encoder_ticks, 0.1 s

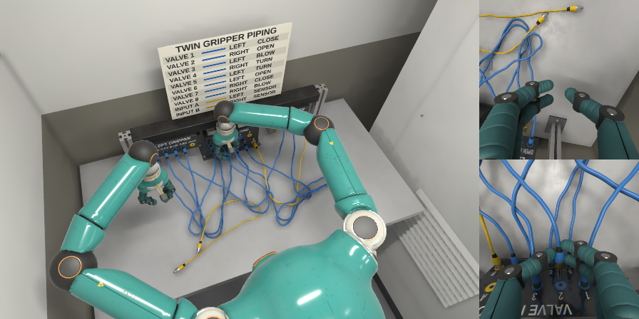R joints 116 48 -81 72 99 -88 -29, 607 -125 101, 1 -1 -100, 20 98 -1, 6, tips 0 -12 145, 12 10 147, -12 12 147. L joints 123 67 -77 99 108 -96 -30, 504 175 201, 1 0 -100, 0 100 0, 15, tips 0 17 146, 12 -16 146, -12 -15 147. Torso joints 406. Base. Camera -44 247 1128, 48 -32 -82, -53 -85 2
3363,2590,1122,2863,3172,1043,1714,6,0,-12,145,12,10,147,-12,12,147,3448,2815,1172,3169,3278,956,1703,15,0,17,146,12,-16,146,-12,-15,147,406,0,0,2048

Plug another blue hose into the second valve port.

3363,2587,1123,2849,3165,1045,1698,0,0,2,139,12,-1,142,-12,0,142,3448,2815,1172,3169,3278,956,1703,15,0,17,146,12,-17,147,-12,-15,147,406,0,0,2048
